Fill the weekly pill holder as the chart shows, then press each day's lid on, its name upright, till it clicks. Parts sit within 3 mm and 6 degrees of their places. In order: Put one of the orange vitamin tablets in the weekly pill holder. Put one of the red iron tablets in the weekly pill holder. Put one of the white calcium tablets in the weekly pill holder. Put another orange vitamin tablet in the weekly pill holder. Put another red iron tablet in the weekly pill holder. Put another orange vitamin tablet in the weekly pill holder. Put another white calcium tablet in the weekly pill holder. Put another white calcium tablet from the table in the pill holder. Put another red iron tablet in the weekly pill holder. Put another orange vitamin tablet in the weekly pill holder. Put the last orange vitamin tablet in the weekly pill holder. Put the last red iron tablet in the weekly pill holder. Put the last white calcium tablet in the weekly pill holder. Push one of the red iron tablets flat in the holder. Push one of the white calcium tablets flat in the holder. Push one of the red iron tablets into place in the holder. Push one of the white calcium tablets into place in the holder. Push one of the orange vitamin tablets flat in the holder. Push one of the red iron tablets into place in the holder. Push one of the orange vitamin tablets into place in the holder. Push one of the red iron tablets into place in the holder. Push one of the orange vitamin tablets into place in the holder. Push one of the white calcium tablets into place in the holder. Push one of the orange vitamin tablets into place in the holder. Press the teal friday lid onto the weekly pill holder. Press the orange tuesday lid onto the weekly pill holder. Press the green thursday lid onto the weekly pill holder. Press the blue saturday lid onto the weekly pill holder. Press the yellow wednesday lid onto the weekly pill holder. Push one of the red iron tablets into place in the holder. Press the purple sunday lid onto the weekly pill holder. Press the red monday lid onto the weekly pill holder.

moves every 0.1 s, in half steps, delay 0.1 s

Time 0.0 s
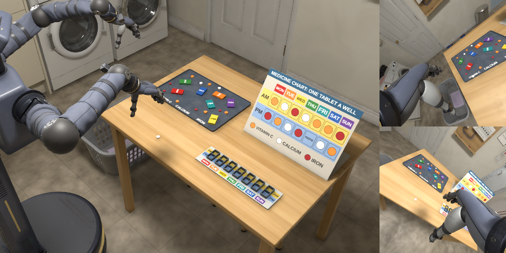C542 R461736542500600500568500573096t515488623i521606624m504606625r487607622l472604602e417685448 L435728644500600500432500427096t515512623i521394624m504394625r487393622l472396602e345703653

hold
R500494500 L500494500
R500482500e500484500 L500482500e500484500
R500468500e500466500 L500468500e500466500
R498454500e500456500 L498454500e500456500
R498448500e500456500 L498448500e500452498
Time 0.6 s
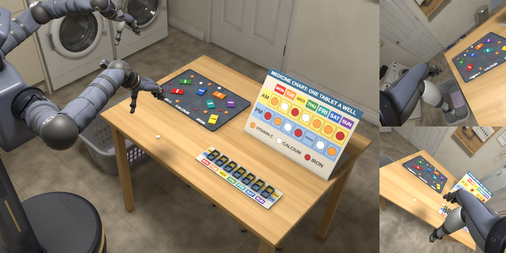C542 R461731542500600500568500573096t515488623i521606624m504606625r487607622l472604602e417681448 L435723644500600500432500427096t515512623i521394624m504394625r487393622l472396602e345699653

R500450500e500458500 L500452500e500454498
R500458500e500458500 L500456500e500458500
R500458500e500458500 L500458500e500458500
R500458500e500458500 L500458500e500458500
R500462500e500458500 L498460500e500460500
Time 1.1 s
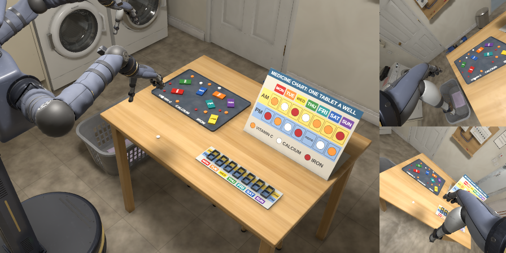C542 R461719542500600500568500573096t515488623i521606624m504606625r487607622l472604602e417669448 L435711644500600500432500427096t515512623i521394624m504394625r487393622l472396602e345687652

R498470500e502460500 L500470500e500466502
Re502474500 L500486500e499480504
R500496502
hold
hold
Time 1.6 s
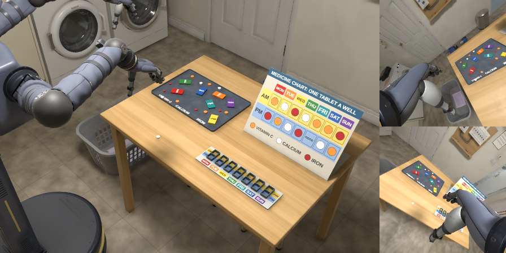C542 R461713542500600500568500573096t515488623i521606624m504606625r487607622l472604602e417661448 L435705644500600500432500427096t515512623i521394624m504394625r487393622l472396602e345680653

hold
hold
hold
L501502496496500499500
L504504490490498496500
L507506485485496493500e495504503
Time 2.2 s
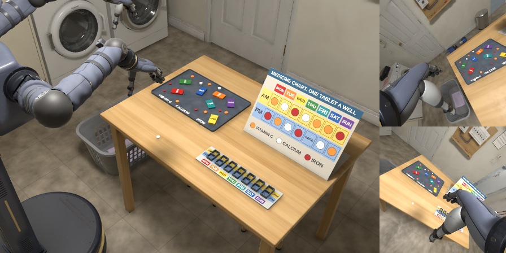C542 R461713542500600500568500573096t515488623i521606624m504606625r487607622l472604602e417662448 L435705643500600498432499427096t515512623i521394624m504394625r487393622l472396602e345680653

L508508479479496492500e495502503
L509510471471494491500e495506505
L512510465465492490500e495510505
R500500500 L513508460459490489500e497512506
L511504455453488488500e492514509
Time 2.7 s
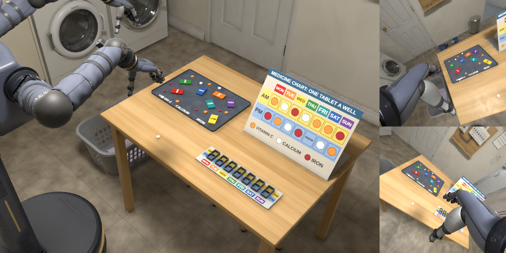C542 R461713542500600500568500573096t515488623i521606624m504606625r487607622l472604602e417662448 L439708635509596473435485425096t515512623i521394624m504394625r487393622l472396602e344682654

L512500451447486487500e494514509
L513494447441482488500e490518511
L513486445435480491500e492518509
L513476445428476494500e492520509
L513466447421474497500e490524511
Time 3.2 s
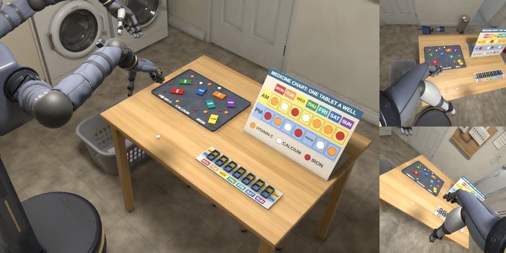C542 R461713542500600500568500573096t515488623i521606624m504606625r487607622l472604602e417662448 L443705619526567430445451432096t515512623i521394624m504394625r487393622l472396602e342686656

L510458453415472502500e490520511
L510448461410470507500e488522510
L509440471405470511500e488526510
L509436481400472516500e488526510
L509436493397472524500e486528510
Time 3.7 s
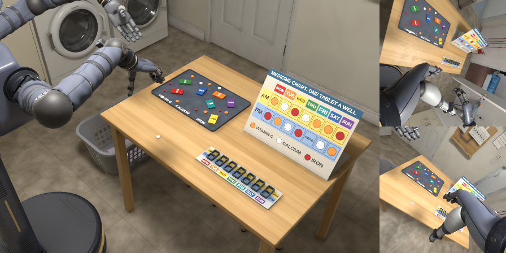C542 R461713542500600500568500573096t515488623i521606624m504606625r487607622l472604602e417662448 L447689607548499412462410480096t515512623i521394624m504394625r487393622l472396602e340692659

L510436504394476531500e491528507
L508442513391480535500e489528506
L510446528390482541500e489526508
L512454540387486544500e489526506
L512466549385490548500e491530505
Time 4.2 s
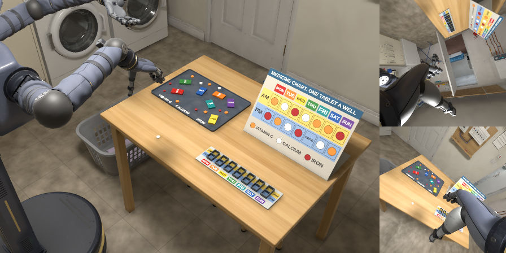C542 R461713542500600500568500573096t515488623i521606624m504606625r487607622l472604602e417662448 L451670613574448457487426566096t515512623i521394624m504394625r487393622l472396602e337699661

L516480553382494552500e489528504
L518492554382498554500e493522503
L519504546383502556500e496518501
L519516532385508558500e500512500
L521528518387512560500e502508498
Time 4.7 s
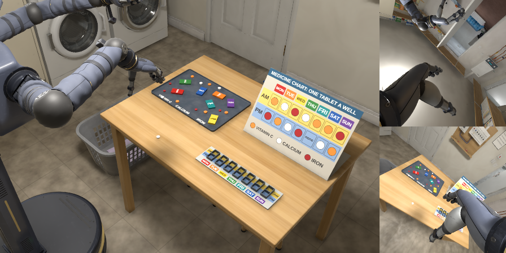C542 R461713542500600500568500573096t515488623i521606624m504606625r487607622l472604602e417662448 L456668628597476507499524597096t515512623i521394624m504394625r487393622l472396602e334705662

L523538508389512561500e502502498
L521544497389512561500
L518552491388512563500
L516558490390510565500
L516564490398502568500
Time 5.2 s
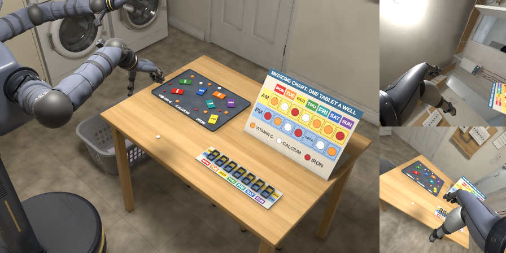C542 R461713542500600500568500573096t515488623i521606624m504606625r487607622l472604602e417662448 L462681628595532492474588539096t515512623i521394624m504394625r487393622l472396602e335706661

L515564496416490569500
L512554504445480564500
L506542515473474554500
L498534524492472547500
L489526529501472545500
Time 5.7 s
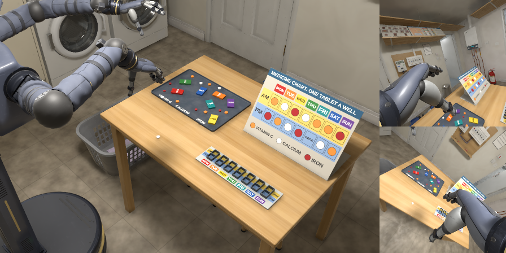C542 R461713542500600500568500573096t515488623i521606624m504606625r487607622l472604602e417662448 L464698628568566468427564476096t515512623i521394624m504394625r487393622l472396602e339701660

L483522530503474541500
L477520529506474539500e512466490
L471516526506474537500e512474490
L468512523504476535500e508472491
L464508522505476533500e510470489
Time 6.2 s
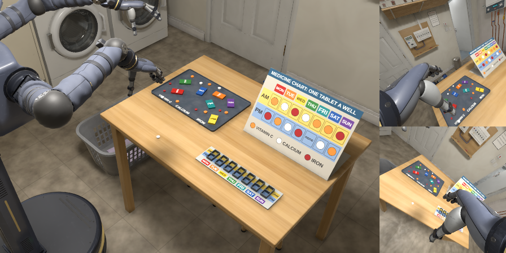C542 R461713542500600500568500573096t515488623i521606624m504606625r487607622l472604602e417662448 L457705636541590485416531455096t515512623i521394624m504394625r487393622l472396602e342691658

L462506520505476531500e510476489
L463502516504478527500
L463500514504480525500
L464498512504482523500
L464496510505484521500
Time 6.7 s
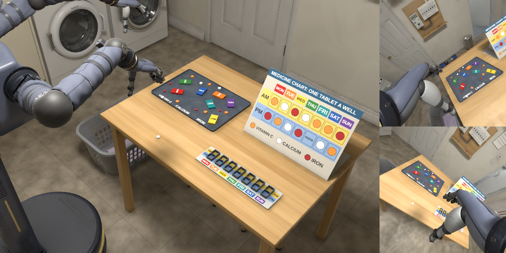C542 R461713542500600500568500573096t515488623i521606624m504606625r487607622l472604602e417662448 L446707642519598494422512439096t515512623i521394624m504394625r487393622l472396602e343684655

L468494509503484519500e508486491
L473494506503486517500e508490491
L475496504504488515500e505490493
L479496505502492512500
L483496503501494508500
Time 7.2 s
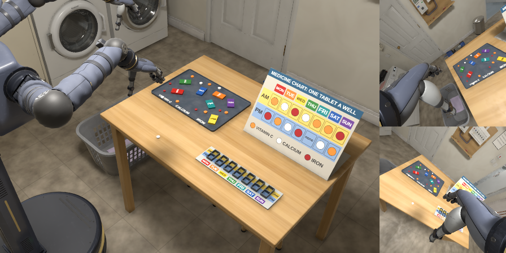C542 R461713542500600500568500573096t515488623i521606624m504606625r487607622l472604602e417662448 L438706644504600499429502429096t515512623i521394624m504394625r487393622l472396602e345680653

L488496502501494506500
L492498501
hold
hold
hold
B501500497
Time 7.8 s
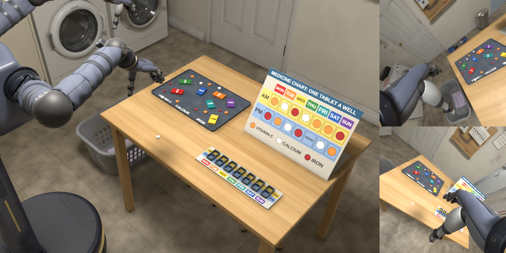C542 R461713542500600500568500573096t515488623i521606624m504606625r487607622l472604602e417662448 L435705644500600499432500427096t515512623i521394624m504394625r487393622l472396602e345679653

B502500490
B504500480
B506500471
L502500498 B508500463
R500500498 L502500498 B509500455
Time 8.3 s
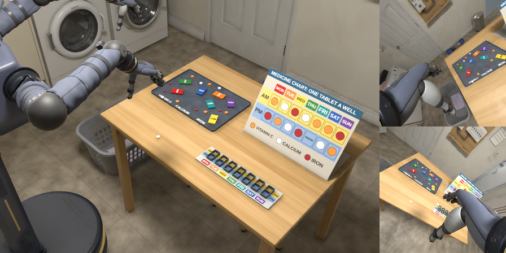C542 R462713536500600500572500569096t515488623i521606624m504606625r487607622l472604602e414662445 L442705639500600499428500431096t515512623i521394624m504394625r487393622l472396602e352679653

R500500498 B510499448
B512499441
L500498498 B514499436
R500500498 L502500498 B515499431
B515499426
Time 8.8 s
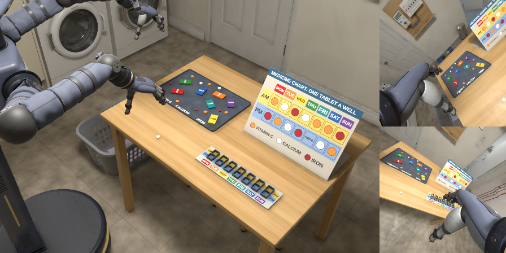C542 R464713516500600500583500555096t515488623i521606624m504606625r487607622l472604602e398662433 L462705621500600499417500445096t515512623i521394624m504394625r487393622l472396602e379679649

L500500498 B516499423
B516499420
R498500498 B517499418
B517498417
B517498418
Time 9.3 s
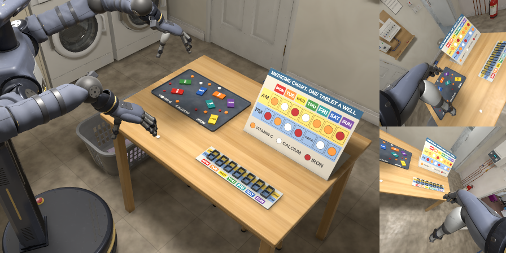C542 R457713479500600500596500526096t515488623i521606624m504606625r487607622l472604602e371662422 L489705579500600499404500474096t515512623i521394624m504394625r487393622l472396602e416679634

B517498420
B516499423
B516499425
B515499428
B514499432
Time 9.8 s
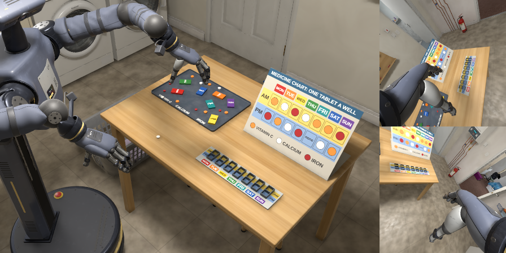C542 R441713448500600500600500497096t515488623i521606624m504606625r487607622l472604602e342662420 L501705534499600500400499503096t515512623i521394624m504394625r487393622l472396602e448679609

B512499439
R500498502 B511499445
B510499452
L499500504 B509499460
R502500502 B507499468
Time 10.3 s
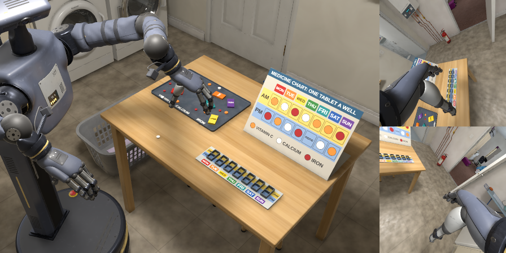C542 R425713430500600500597500476096t515488623i521606624m504606625r487607622l472604602e320662424 L502705502499600500403500524096t515512623i521394624m504394625r487393622l472396602e466679584

B505499477
B503499485
R500500502 L501498504
B506499498
B516499500
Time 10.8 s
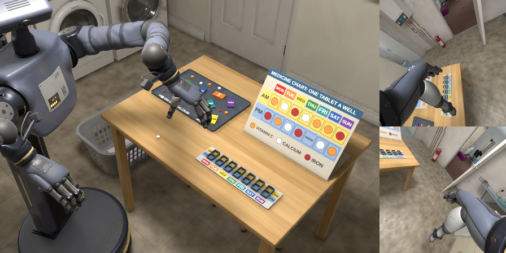C542 R417713424500600500594500467096t515488623i521606624m504606625r487607622l472604602e313662426 L500705488499600500406500533096t515512623i521394624m504394625r487393622l472396602e471679575

B529499501
L509506495502500500500 B541500505
B551500506
R508502499 B558500504
B563500503
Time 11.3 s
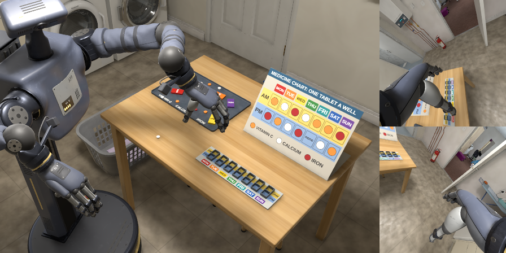C542 R432713418500600500594500466096t515488623i521606624m504606625r487607622l472604602e329662420 L516705482500600500406500534096t515512623i521394624m504394625r487393622l472396602e488679568

B564500503
B562501503
B558501503
B553501502
B544501500
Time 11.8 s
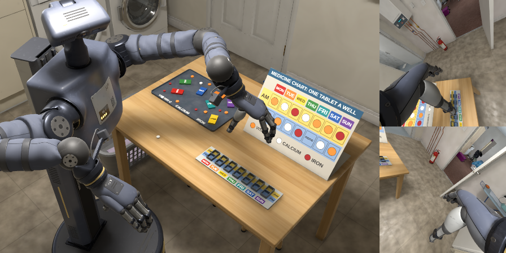C542 R465713407500600500594500467096t515488623i521606624m504606625r487607622l472604602e361662409 L548705471500600500406500533096t515512623i521394624m504394625r487393622l472396602e519679558

B532500500
B519500499
B508500500
hold
hold
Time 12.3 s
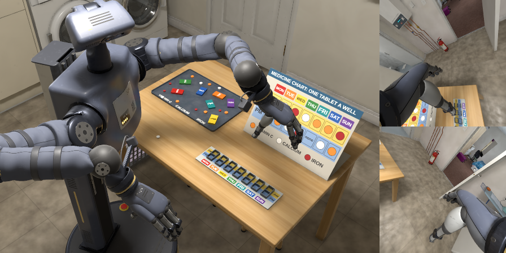C542 R480713402500600500594501467096t515488623i521606624m504606625r487607622l472604602e376662404 L563705466499600501406499533096t515512623i521394624m504394625r487393622l472396602e533679553

hold
hold
hold
hold
hold
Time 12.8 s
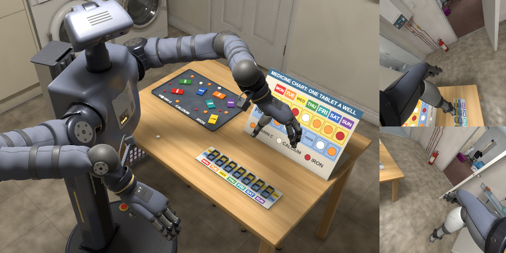C542 R480713402500600500594500467096t515488623i521606624m504606625r487607622l472604602e376662404 L562705467500600500406500533096t515512623i521394624m504394625r487393622l472396602e533679553

hold
hold
hold
Li499500500m500508500r500502501
Li497500500m500530494r500525500l501510505
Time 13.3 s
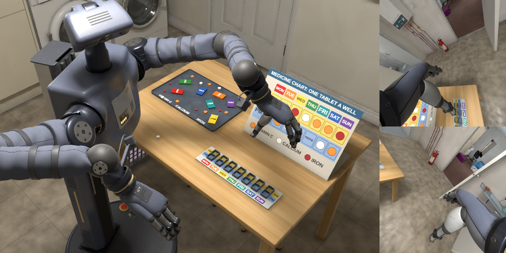C542 R479713402500600500594500467096t515488623i521606624m504606625r487607622l472604602e376662404 L562705466500600500406500533096t515512623i521394624m504394625r487393622l472396602e533679553

Li495500500m501553474r501555484l504540505
Li495500500m502552453r502560458l507562484
Lm502531457r502539446l506553457
Ll503526456
Ll500503472
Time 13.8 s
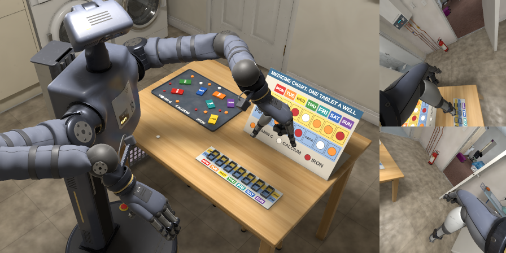C542 R479713402500600500594500467096t515488623i521606624m504606625r487607622l472604602e376662404 L562705467500600500406500533072t515512623i516395624m506455583r489458584l478458589e533679553

Lm500500497r501500495l500500492
Lm500500499l501500498
Lr500500499l501500498
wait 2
L498502512500502500500t500495502i500511502
L498506526500506500500t500488501i500517498
